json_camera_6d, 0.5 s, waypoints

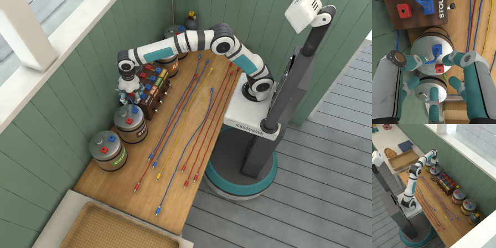R -278 -139 1333, -10 52 85, 13 85 -51, 57, tips 0 -36 147, 35 -12 146, 21 29 147, -22 30 147, -35 -11 147. Base. Camera 1395, 0 -51 -86
{"arm": {"position": [-0.278, -0.139, 1.333], "rotation": [0.986, -0.062, 0.152, 0.132, 0.851, -0.508], "gripper": 0.057, "thumb": [0.000, -0.036, 0.147], "index": [0.035, -0.012, 0.146], "middle": [0.021, 0.029, 0.147], "ring": [-0.022, 0.030, 0.147], "little": [-0.035, -0.011, 0.147]}, "base": [0.000, 0.000, 0.000]}

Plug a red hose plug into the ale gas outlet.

{"arm": {"position": [-0.278, -0.101, 1.290], "rotation": [0.958, -0.181, 0.222, 0.270, 0.829, -0.490], "gripper": 0.057, "thumb": [0.000, -0.036, 0.147], "index": [0.035, -0.012, 0.146], "middle": [0.022, 0.029, 0.146], "ring": [-0.021, 0.029, 0.147], "little": [-0.034, -0.012, 0.147]}, "base": [0.000, 0.000, 0.000]}
